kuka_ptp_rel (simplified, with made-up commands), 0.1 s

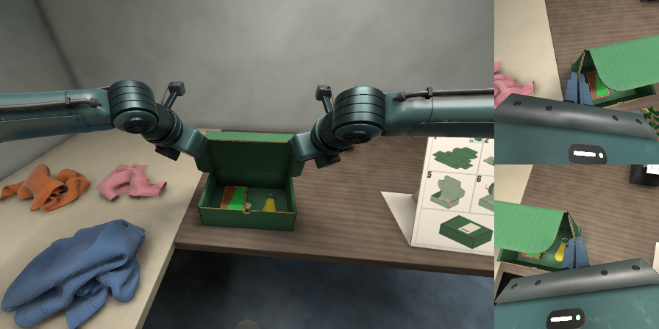R joints 114 43 -108 117 66 -65 64, 523 -129 182, 65 11 -76, 28 -95 10, 2. L joints 109 45 -102 111 70 -59 46, 546 121 183, 61 -23 -75, -46 -88 -10, 2. Torso joints 310. Base. Head 0 36. Camera 117 0 454, 81 0 -59, 0 -100 0

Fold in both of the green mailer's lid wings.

R: PTP_REL {A1 -0.64, A2 -2.35, A3 0.47, A4 0.09, A5 -1.65, A6 -3.54, A7 7.60}
R: GRIP(0.0)
L: PTP_REL {A1 -0.47, A2 -1.63, A3 0.28, A4 0.96, A5 -3.17, A6 -3.06, A7 8.48}
L: GRIP(0.3)
